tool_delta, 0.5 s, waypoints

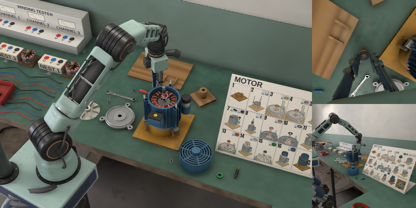R -22 1305 1332, 0 100 0, 39 0 -92, 29. Camera 1358, -2 73 69, 100 2 0

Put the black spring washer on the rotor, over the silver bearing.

R491536343500500500496
